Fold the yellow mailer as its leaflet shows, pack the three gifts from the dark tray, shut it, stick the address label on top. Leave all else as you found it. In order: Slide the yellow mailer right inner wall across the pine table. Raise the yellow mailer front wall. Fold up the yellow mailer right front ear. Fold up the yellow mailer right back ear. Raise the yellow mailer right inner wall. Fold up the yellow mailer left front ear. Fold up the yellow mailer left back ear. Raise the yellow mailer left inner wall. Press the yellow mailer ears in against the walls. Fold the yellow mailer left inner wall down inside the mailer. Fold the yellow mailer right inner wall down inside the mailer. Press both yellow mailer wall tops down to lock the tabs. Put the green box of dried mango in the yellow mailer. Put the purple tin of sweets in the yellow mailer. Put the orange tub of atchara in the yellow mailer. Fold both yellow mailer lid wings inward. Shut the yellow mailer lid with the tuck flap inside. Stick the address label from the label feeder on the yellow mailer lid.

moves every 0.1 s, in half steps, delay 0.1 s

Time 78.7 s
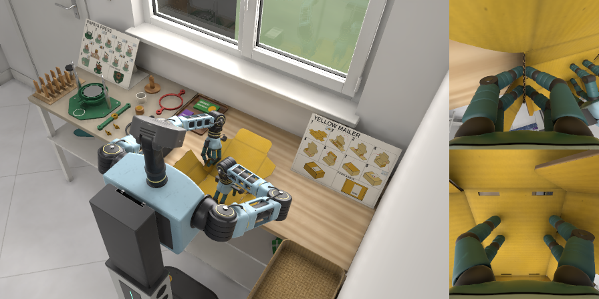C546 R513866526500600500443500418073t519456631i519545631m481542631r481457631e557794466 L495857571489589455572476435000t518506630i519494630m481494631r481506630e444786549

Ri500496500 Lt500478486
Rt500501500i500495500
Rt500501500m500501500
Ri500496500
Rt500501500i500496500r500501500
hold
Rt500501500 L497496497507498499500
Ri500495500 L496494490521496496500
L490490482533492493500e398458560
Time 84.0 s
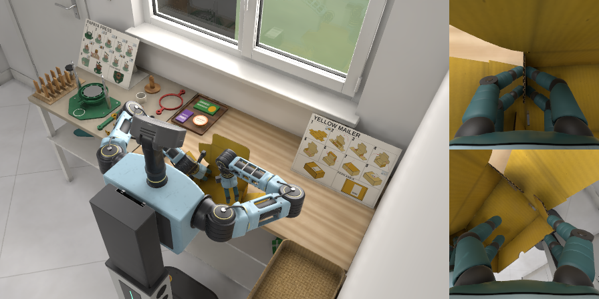C546 R518841517510599507530504405070t518457631i519543631m481544631r481457631e566779459 L488858556533581548582500443000t518506630i519494630m481494630r481506630e412775562

R520498491501454493500
R518500490500454494500
R517502489500454494500
R517502489500454494500e511488477
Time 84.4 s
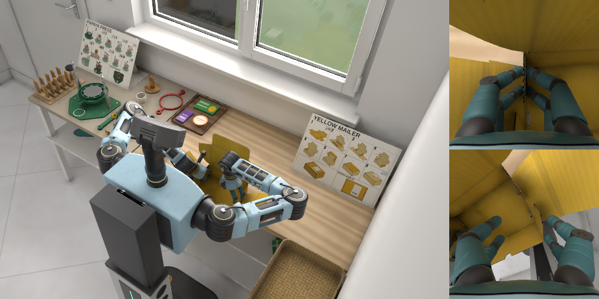C546 R521841515511599510554503416070t518457631i519543631m481544631r481457631e568778455 L488858556533581548582500443000t518506630i519494630m481494630r481506630e412775562

R518502490501454493500e511486477
R518502490501454493500
R518502490501454493500
R516502490500460494500
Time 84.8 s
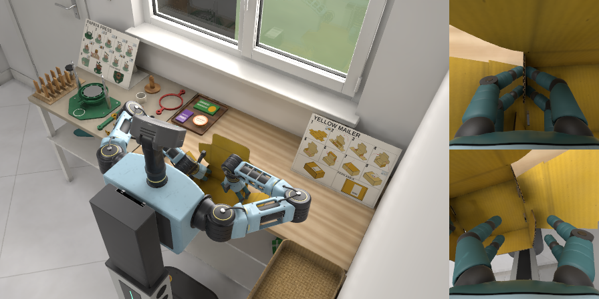C546 R524842514511598514575501434070t518457631i519543631m481544631r481457631e570776451 L488858556533581548582500443000t518506630i519494630m481494630r481506630e412775562

R510502493501472496500
hold
hold
hold
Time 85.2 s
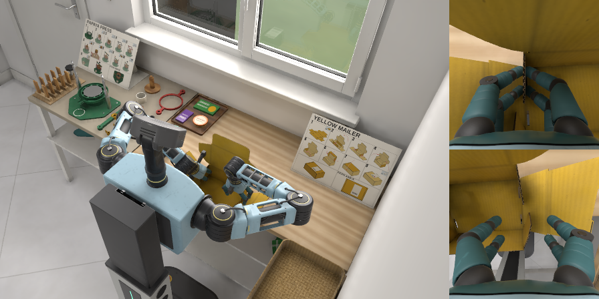C546 R526842513511598516582500443070t518457631i519543631m481544631r481457631e571775449 L488858556533581548582500443000t518506630i519494630m481494630r481506630e412775562

hold
hold
R497498497
R499498496
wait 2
Li500533475m500533475r500468476
hold
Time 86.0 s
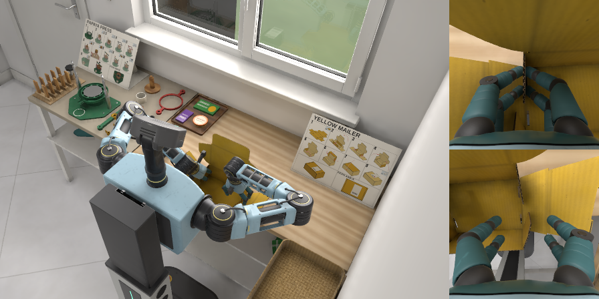C546 R526842513511598516582500443070t518457631i519543631m481544631r481457631e571775449 L488858556533581548582500443000t518506630i519494630m481494630r481506630e412775562

hold
R509506506500494500500t500509500i500491500m500491500r500509500
R517516511500490500500t500511500i500488500m500489500r500512500
R520532514500490500500t500511500i500488500m500489500r500512500
R514542511t500503499i500495499m500495499r500505499
R507548507500496500500t500512497i500482496m500482496r500518496
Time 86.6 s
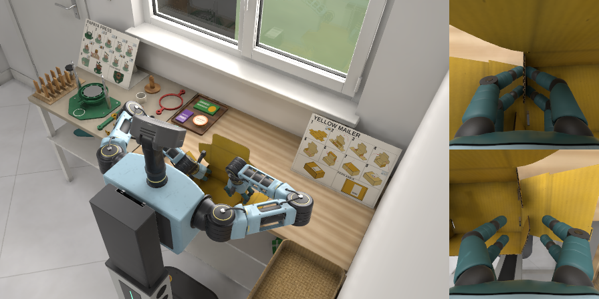C546 R528845515510598516585500447049t518468632i519533631m481534631r481468631e571777449 L488858556533581548582500443000t518506630i519494630m481494630r481506630e412775562

R504550507t500504499i500495499m500495499r500505499
R504552507t500511498i500484497m500484497r500516497
R504550507t500496502i500506502m500505502r500494502
R504534504
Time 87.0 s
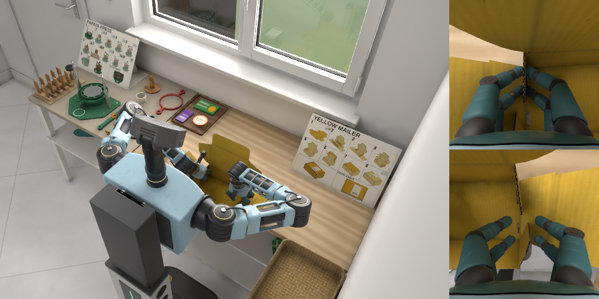C546 R529854516510598516585500448029t518476630i519522629m481522629r481479629e570781450 L488858556533581548582500443000t518506630i519494630m481494630r481506630e412775562

Rt500494501i500509502r500490502
Rt500497500
Rm500502500
R499500499
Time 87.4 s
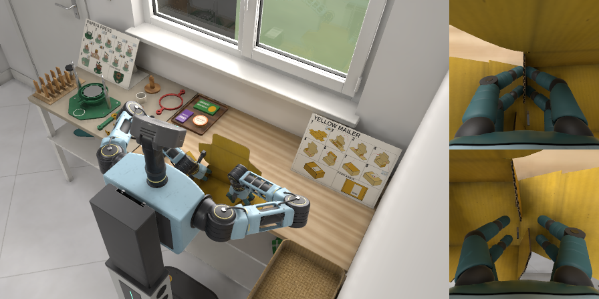C546 R529857517510598516585500448043t518470631i519529631m481529631r481471631e570782450 L488858556533581548582500443000t518506630i519494630m481494630r481506630e412775562

hold
Rt500505500i500495500m500495500r500505500 Lt500483491i500529480m500529479r500472481
R497500500 Lt500485493i500526483m500527483r500474484
Rt500505500i500495500r500505500 Lt500487494i500524485m500524485r500477486
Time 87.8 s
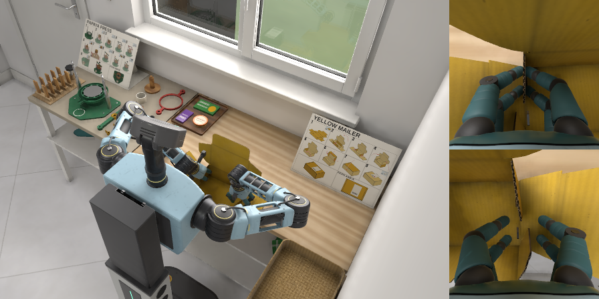C546 R529857517510598516585500448040t518472631i519528631m481528631r481472631e569782450 L488858556533581548582500443000t518506630i519494630m481494630r481506630e412775562

R496498501t500505500i500495500m500495500r500505500 Lt500488494i500522486m500523486r500478487
R496498501t500505500i500495500m500495500r500505500 Lt500488495i500521488m500521487r500479488
R496498501t500505500i500495500m500495500r500505500 Lt500489495i500520488m500521488r500480489
R496500501t500505500i500495500m500495500r500505500 Lm500520488r500481489
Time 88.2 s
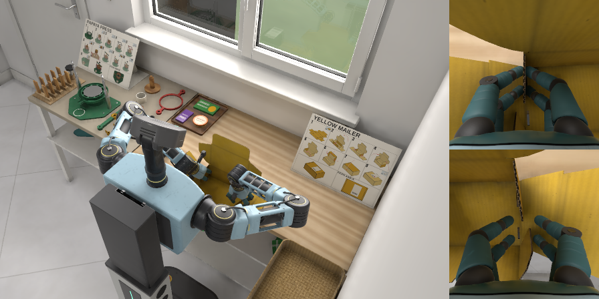C546 R529857517510598516585500448028t518478631i519522631m481522631r481478631e569782451 L488858556533581548582500443000t518507631i519493630m481494630r481507630e412775562

R496500501t500505500i500495500m500495500r500505500 Li500519489m500520489
Rt500505500i500495500m500495500r500505500 Lm500519489r500481490
R496498501t500505500i500495500m500495500r500505500 Lt500490496
Rt500505500i500495500m500494500r500505500 Lr500482490
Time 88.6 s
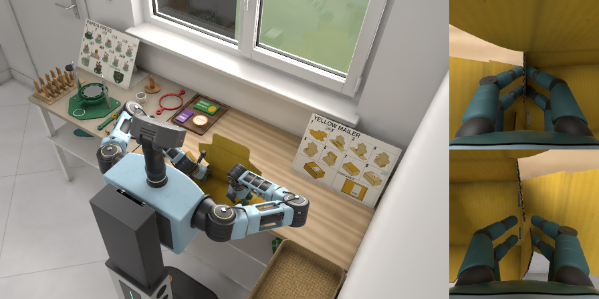C546 R528857518510598516585500448016t518484631i519517631m481517631r481483631e569782452 L488858556533581548582500443000t518507631i519493630m481494630r481507630e412775562

R497498503t500505500i500495500m500494500r500505500 Li500519490
R499500504t500505500i500495500m500494500r500505500
R497500506t500505500i500495500m500494500r500505500
Rt500505500i500495500m500494500r500505500
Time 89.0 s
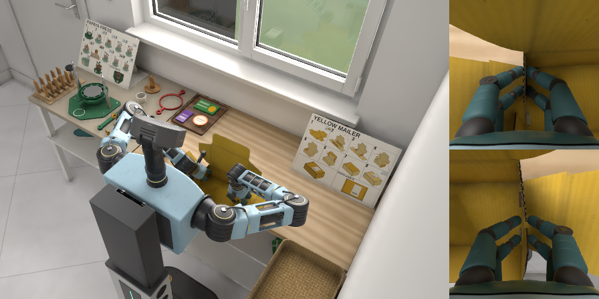C546 R528857518510598516585500448007t518489631i519512631m481512631r481488631e569782452 L488858556533581548582500443000t518507631i519493631m481494630r481507630e412775562

R497500506t500505500i500495500m500494500r500505500
Rt500502500i500499500m500498500r500505500
Rt500503498i500494497m500494497r500505498
R501504501506500497500t500507496i500487493m500487493r500512494
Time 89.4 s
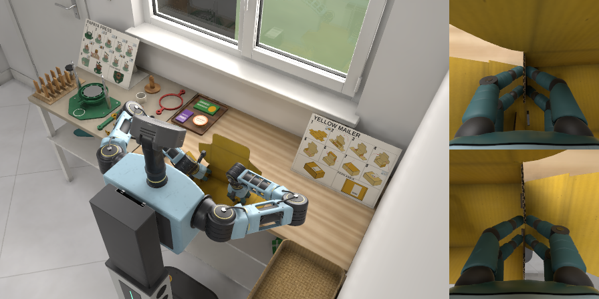C546 R528857519510598516585500448000t518493632i519510632m481508632r481492632e568782453 L488858556533581548582500443000t518507631i519493631m481494630r481507630e412775562

R504512507514500491500t500512494i500480490m500480489r500518490
R506520508521500487500t500512494i500480490m500480489r500518490
R507526510527500484500i500481490
R506530508523500486500
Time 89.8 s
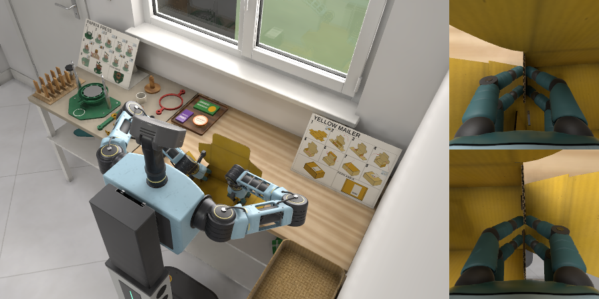C546 R528858520515596524585500448000t518495630i519508631m481506631r481493631e569783452 L488858556533581548582500443000t518507631i519493631m481494630r481507630e412775562

R504532507514500491500e496516501 L501502499
R503528503e497506506
R504522501
R511516503 L510500504m500518490
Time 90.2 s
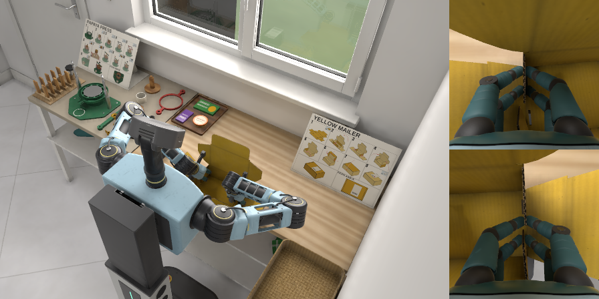C546 R529860522520592533585500448000t518495629i519508630m481506631r481493631e568784452 L488858556534581548582500443000t518507631i519493631m481494630r481507630e413775562

R523514508499502501500 L524500510
R534516514 L537500517499502501500
R542516520 L545500520
R545516520499502501500 L547500521499504501500
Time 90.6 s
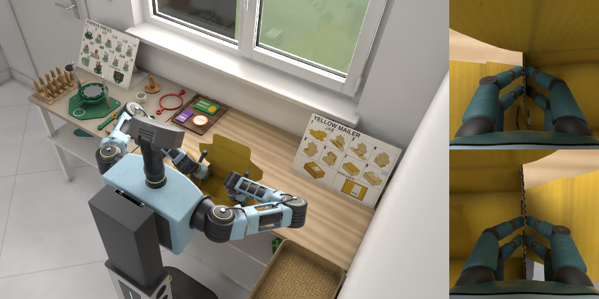C546 R532860523520592533585500447000t518495629i519508630m481506631r481493631e569783451 L491858558533581548582500443000t518506631i519492631m481494630r481507630e415775562

R548516520499502501500 L548500520
R548516520499504501500 L547502518500504500500
R548516520 L547502518500504500500
R545516520 L547502518
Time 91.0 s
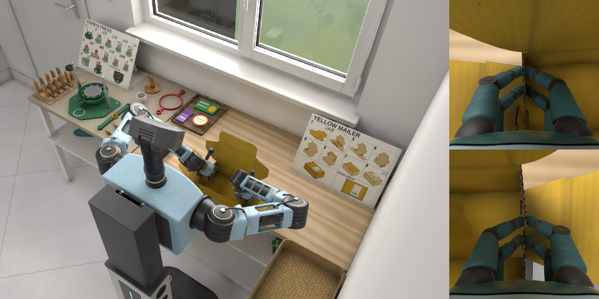C546 R539860526521592533584500446000t518495629i519508630m481506631r481493631e569783450 L498858562534581548582500442000t518506631i519492631m481494630r481507631e420776561

R547516518497502500500 L548502520499504501500
R538516515 L541502515499504501500
R527516510 L528502508
R514516506497502503500
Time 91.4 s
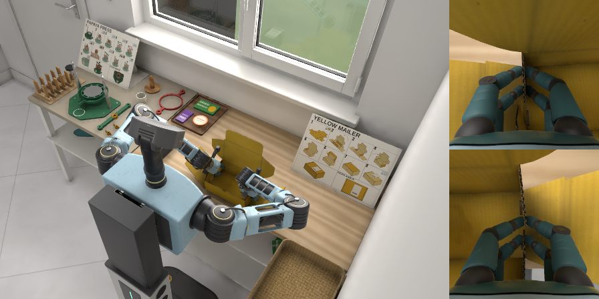C546 R545860529522592532584500445000t518495629i519508630m481506631r481493631e570782450 L505858565534581548581500441000t518505631i519492631m481494630r481507631e424776560

hold
hold
R504516501499500501500
hold
hold
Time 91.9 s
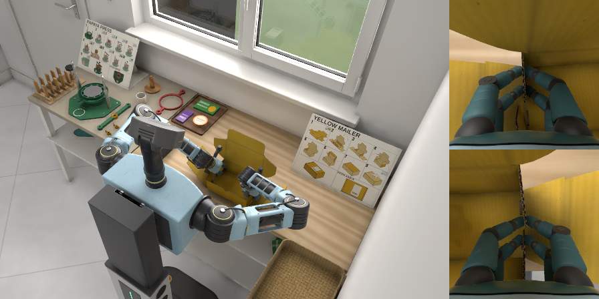C546 R546860529521592532583500445000t518495629i519508630m481506631r481493631e570782449 L506858565535581548581500441000t518505631i519492631m481494630r481507631e424776560

R504510501
R504506501499500501500
R504506501503500497500
R503510500510500493500
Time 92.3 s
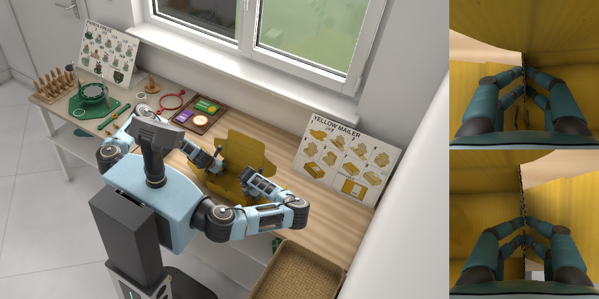C546 R546860529522592533583500445000t518495629i519508630m481506631r481493631e570782449 L506858565535581547581500441000t518506631i519492631m481494630r481507630e424776560

R501512499517500489500
R501512499520500489500
R501514499520500489500
R501512499520500489500
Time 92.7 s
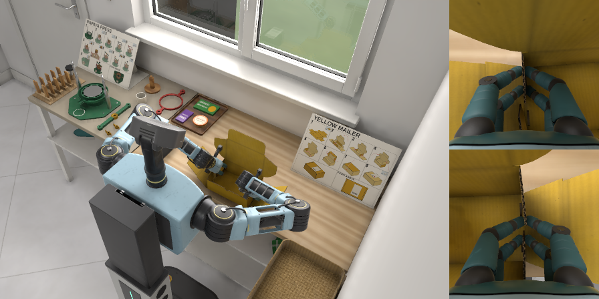C546 R546860529527587541583500445000t518495630i519509630m481506631r481493631e570783448 L506858565535581547581500441000t518506631i519492631m481494630r481507630e424776560

R499512499 L500502497
hold
R499508499
hold
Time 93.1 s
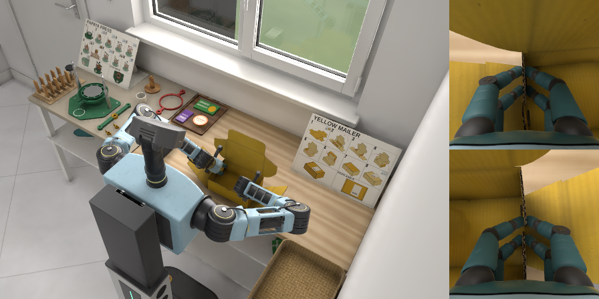C546 R546861529531583547583500445000t518495630i519509630m481506631r481493631e570785446 L506858565535581547580500441000t518506631i519492631m481494630r481507630e424776560

hold
Lt500494497i500516492m500513493r500486493
Lt500498499i500506498m500505498r500495498
Lt500501500i500499500m500499500r500501500
Lt500503500i500497500m500497500r500503500
Lt500505500i500495500m500495500r500505500
Lt500513500i500489500m500488500r500512500
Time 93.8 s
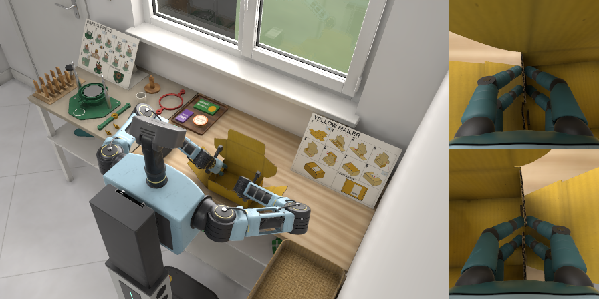C546 R546861529531583547583500445000t518495630i519509630m481506631r481493631e570785446 L507859565535581547580500440004t518509631i519489631m481491631r481510631e424776560

Lt500511500i500489499m500490500r500509500
R499506499500500500500 Lt500507500i500494500
hold
Li500501500
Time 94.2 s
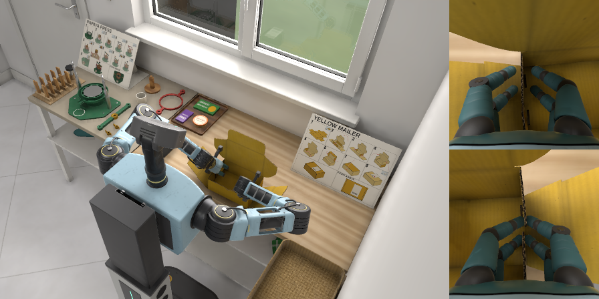C546 R546861529531583547583500445000t518495630i519509630m481506631r481493631e570785446 L507859565535581547580500440022t518519631i519480631m481481631r481519631e424776560

L497492497
L487458487494502497500e479472507
L472420477486502494500e449448514
Re499504501 L450398479476504490500e410434517
L432402489467506487500
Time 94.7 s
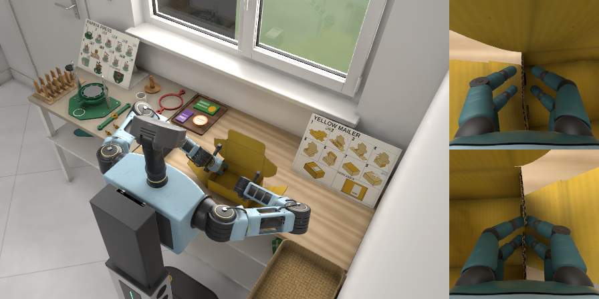C546 R546861529531583547583500445000t518495630i519509630m481506631r481493631e570785446 L504851563537582543580496440022t518519631i519481631m481481631r481519631e417770562

L415424509460508486500
L405448524458508486500
L403466536456508485500
L401474540455508483500
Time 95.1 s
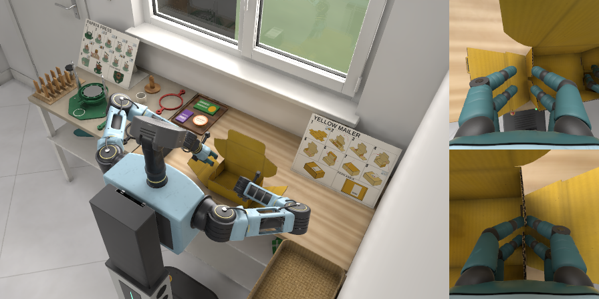C546 R546861529531583547583500445000t518495630i519509630m481506631r481493631e570785446 L491839564544587523576477439022t518519631i519481631m481481631r481519631e392764561

L401478543453508482500
L404482543453508482500
L412494540453510482500
L422510536455510483500
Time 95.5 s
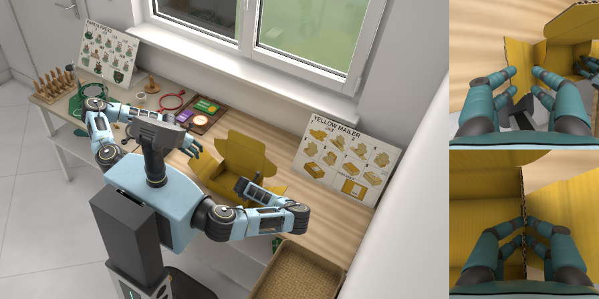C546 R546861529531583547583500445000t518495630i519509630m481506631r481493631e570785446 L475836570553585499570455445022t518519631i519481631m481481631r481519631e373767553

L439534530455510483500
L455556523456508482500
L470578518455508480500
L477586514458506483500
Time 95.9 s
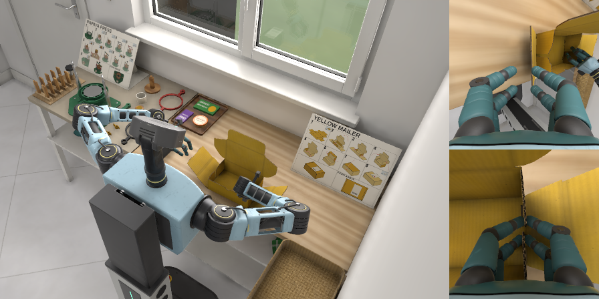C546 R546861529531583547583500445000t518495630i519509630m481506631r481493631e570785446 L465842574560576474562435456022t518519631i519481631m481481631r481519631e371773553

L487566510470504487500
hold
hold
hold
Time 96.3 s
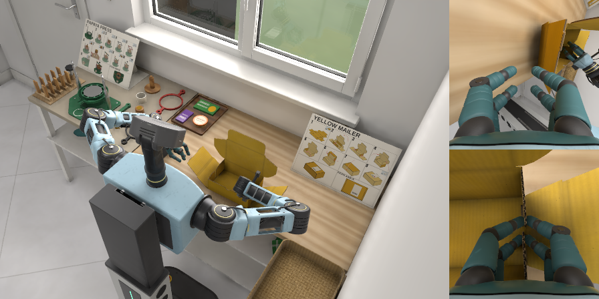C546 R546861530531583547583500445000t518495630i519509630m481506631r481493631e570785446 L463851576564566461556425466022t518519631i519481631m481481631r481519631e376778554

L500498497500500500500
hold
hold
L501500499
L506502494500500497500t500513500i500488500m500488500r500512500
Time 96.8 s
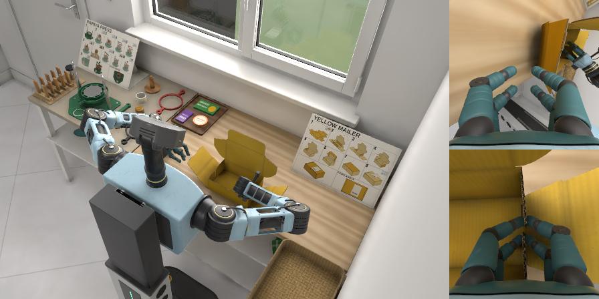C546 R546861529531583547583500445000t518495630i519509630m481506631r481493631e570785446 L462851576564566461556424466022t518519631i519481631m481481631r481519631e376778554

L514506489496500493500t500516500i500484500m500484500r500516500
L521514484496500490500
L523520483496500493500t500507500e518512507
L521526484e518508507
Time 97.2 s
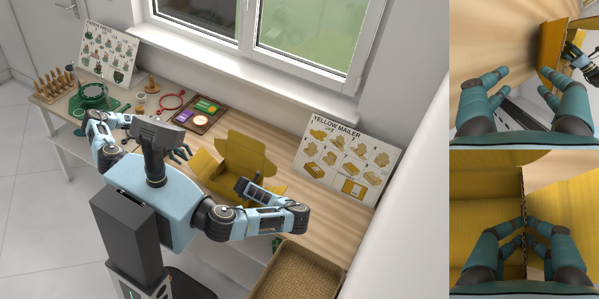C546 R546861529531583547583500445000t518495630i519509630m481506631r481493631e570785446 L465853574567562459553421468051t518534631i519466631m481466631r481534631e377780555

L520524486
L518522487
L516516490
L518504487497500494500
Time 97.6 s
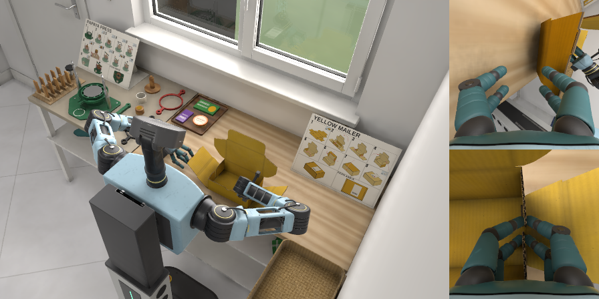C546 R546861529531583547583500445000t518495630i519509630m481506631r481493631e570786446 L468857572567561459552421468053t518535631i519465631m481465631r481535631e380781556

L525488483491500486500
L534476477487500479500
L540470474486500477500
L544468473486500477500
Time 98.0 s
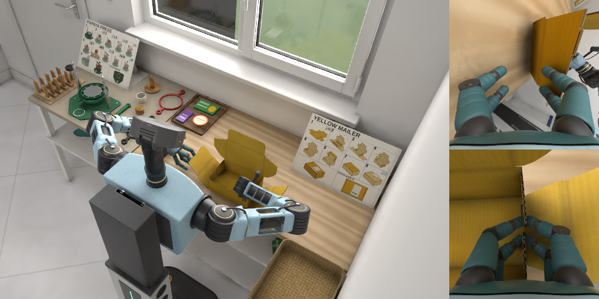C546 R546861529531583547583500445000t518495630i519509630m481506631r481493631e570786446 L472855569572554456546416472053t518535631i519465631m481465631r481535631e381783556

L545468472486500477500
L547472470489500477500
L547476470489498477500
L549480470487498479500
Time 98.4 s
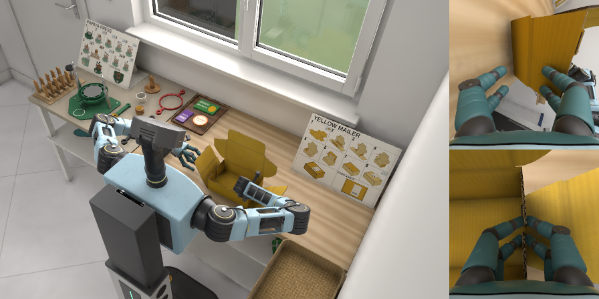C546 R546861529531583547583500445000t518495630i519509630m481506631r481493631e570786446 L481849564578540452534408479053t518535631i519465631m481465631r481535631e383787556

L549484467487500479500
L551486469487500479500
L552490467489500480500
L548492469494498492500e527512504
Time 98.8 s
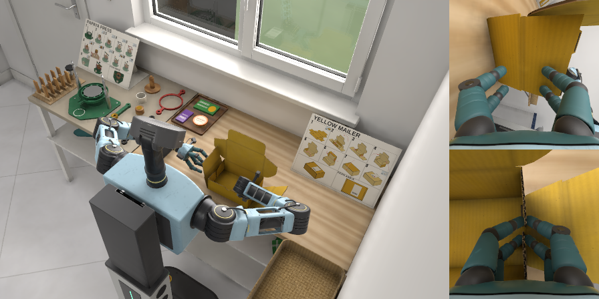C546 R546861529531583547583500445000t518495630i519509630m481506631r481493631e570786446 L490847559582526450522404486053t518535631i519465631m481465631r481535631e387792556

L541494473506498508500
L531496477516498524500
L525498480523496534500
L521500484526496537500
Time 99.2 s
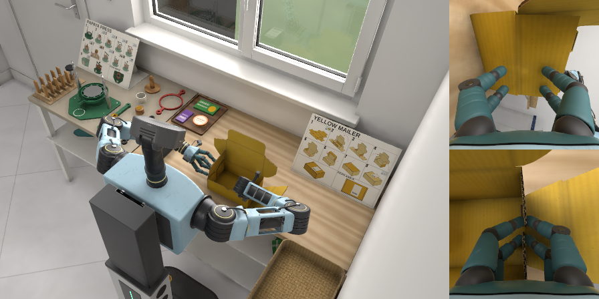C546 R546861529531583547583500445000t518495630i519509630m481506631r481493631e570786446 L496846555580536452531407481054t518535631i519465631m481465631r481535631e390788558

L520502486527496538500
L518504487528496540500
L517508489528496540500
L516508490528496540500
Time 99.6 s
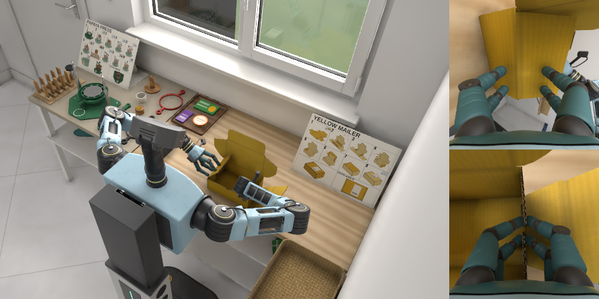C546 R546861530531583547583500445000t518495630i519509630m481506631r481493631e570786446 L498847554572556460548417470054t518535631i519465631m481465631r481536631e393780560

L516510490528496540500
L514510491530496541500r500498501
L511512491530496541500
Rt500511495i501480490m501482490r501517491 L508514494530496541500e622392474
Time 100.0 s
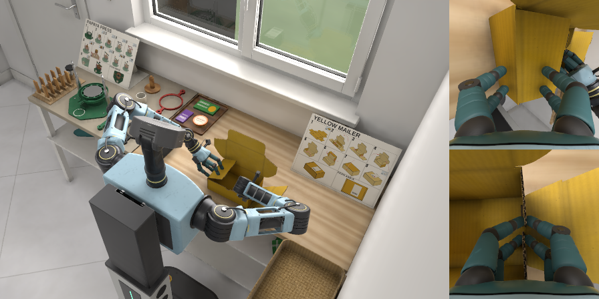C546 R546861529531583547583500445000t518495630i519509630m481506631r481493631e570786446 L500850552557578474567438459054t518535631i519465631m481465631r481535631e409760562

L508514494530498541500e626408461
L510514496531498542500e619426454
L511512494531498542500e612446450
L514512491531498542500e606462447
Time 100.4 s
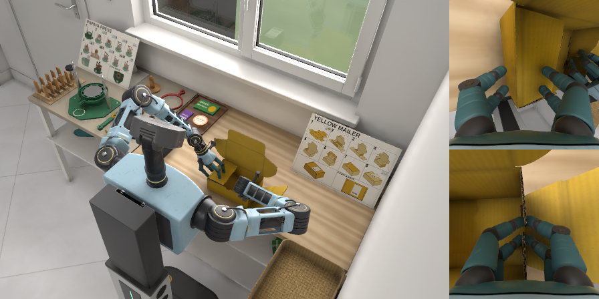C546 R546861529531583547583500445000t518495630i519509630m481506631r481493631e570785446 L501852552538592488579461452054t518535631i519465631m481465631r481534631e427747556

L516510490531498540500r500501500e600476445
L516510490531498540500e593490446
L517512489531500540500e583506450
L513508490527500532500e566514462
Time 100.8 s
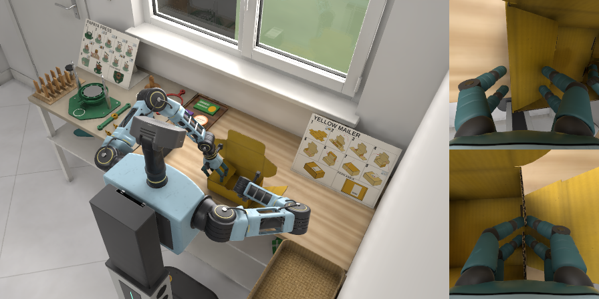C546 R546861529531583547583500445000t517495630i519509630m481506631r481493631e570785446 L503854551519598503584485449054t518535631i519465631m481465631r481534631e439744549

L507506493r500501500
hold
hold
Lr500502500
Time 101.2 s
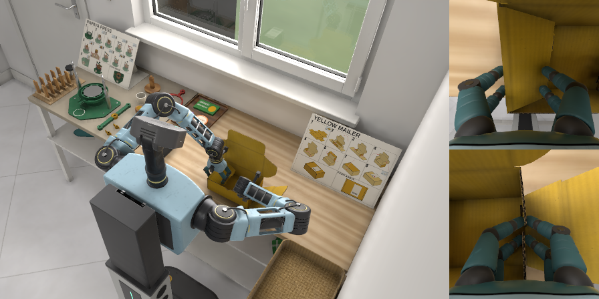C546 R546861529531583547583500445000t517495630i519509630m481506631r481493631e570785446 L504855550508599512585500448055t518535631i519464631m481464631r481535631e447745545

Li500501500
L500502500t500495500i500505500m500505500r500496500
L499504507507500499500r500495500
L499508516516500496500t500495500i500500501m500500501
L501510521523500491500t500495500i500499500m500499500r500495500e514496486
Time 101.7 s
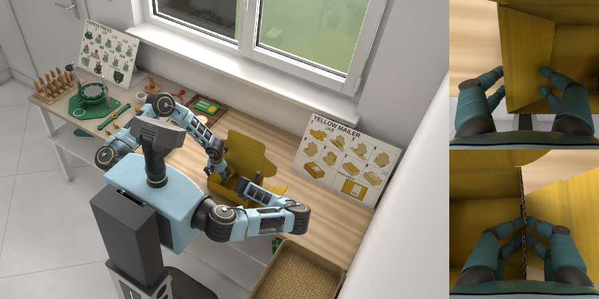C546 R546861529531583547583500445000t517495630i519509630m481506631r481493631e570785446 L504855550508599513585500448049t518531631i519466631m481466631r481535631e448744544

L504512524524500490500t500495500r500500499e510504493
L504512527525500489500t500495500r500501500e504510501
L504512527528500489500t500495500r500501500e506516503
L504512527530500487500t500495500e507520504
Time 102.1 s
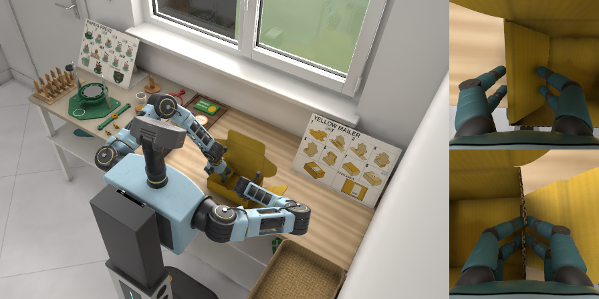C546 R547861529531583547583500445000t517495630i519509630m481506631r481493631e570785446 L505857555513595527585502448045t518525631i519465631m481465631r481535631e449745543

L507512527530502487500t500495500r500499500e506524506
L507514530531502486500t500499500i500502500m500502500r500498500e507530507
L507514530531502486500t500496499i500510499m500510499r500490499e506534508
L507514530532502484500e506538508
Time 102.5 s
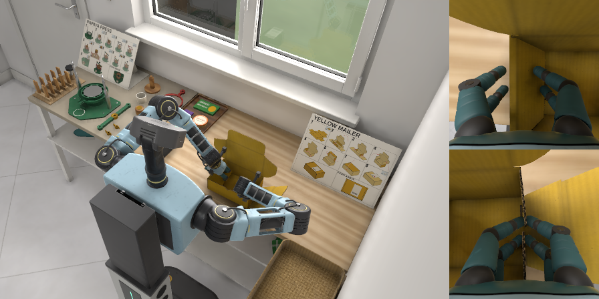C546 R547861529531583547583500445000t517495630i519509630m481506631r481493631e570785446 L507859560520588542585505448041t518522631i519465631m481465631r481536631e450749544

L507514530531502486500t500495499i500509499m500509499r500489499e503542511
L501510521520502486500t500494499i500507499m500507499r500491499e490534518
L496504516507500484500t500494499i500506499m500506499r500492499e477526526
L490500510497500486500t500495499i500505499m500505499r500493499e463516531
